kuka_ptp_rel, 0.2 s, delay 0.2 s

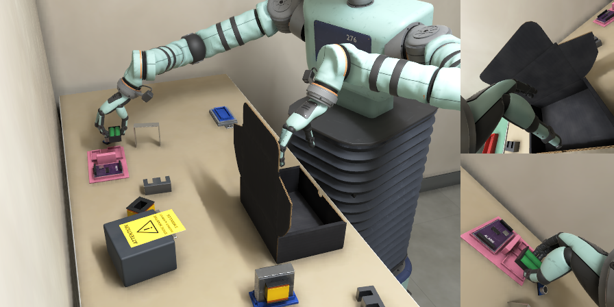R joints 57 51 -32 85 65 -102 90, 641 -324 868, -2 0 -100, 88 -47 -1, 27, tips 13 20 104, 17 59 105, 4 60 105. L joints 84 74 -62 131 91 -99 108, 481 183 975, 0 0 -100, -100 0 0, 81, tips 13 10 103, 18 -89 104, 3 -89 105. Torso joints 194. Base. Camera 1193 813 1542, -55 -65 -52, -76 65 -1

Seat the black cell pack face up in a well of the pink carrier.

R: PTP_REL {A1 0.10, A2 -0.13, A3 -0.07, A4 -0.30, A5 -0.12, A6 0.18, A7 -0.15}
R: GRIP(12.4)
